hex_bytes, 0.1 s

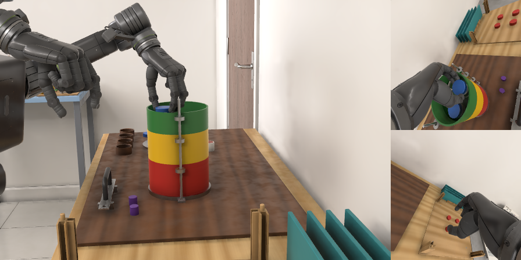R -200 155 824, 26 97 -3, 96 -26 -11, 28, tips 15 17 124, 15 77 126, 7 44 74, -10 40 66, -22 39 59. L -75 225 1167, 0 100 0, -81 0 59, 36, tips 15 -20 124, 23 -72 125, 6 -70 125, -10 -43 56, -22 -42 50. Base. Camera 456, 0 24 97, 100 2 0

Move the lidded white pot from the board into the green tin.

800800800800800800B408008008008008008008008008008008008008008008008057FE813800800800C75800800800800800800800800800800800800800800800800800800
